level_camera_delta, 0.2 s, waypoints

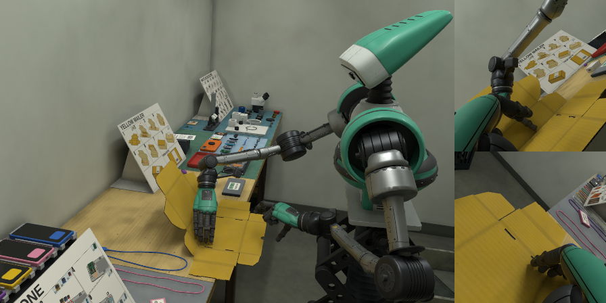R -18 718 1243, 0 100 0, 4 0 -100, 96, tips 15 -12 123, 21 106 124, 4 106 126, -13 107 122, -28 105 102. L 174 678 1226, -51 77 39, 61 64 -47, 95, tips 15 8 124, 23 -101 126, 6 -104 125, -10 -40 66, -22 -39 60. Base. Camera 1540, 2 33 94, 100 -6 0

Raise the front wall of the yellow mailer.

R518490519501506501500t500500500i500500501m500500500r500500500l500500500 L499508506503508503478t500487500i500509499m500512500r500500500l500500501
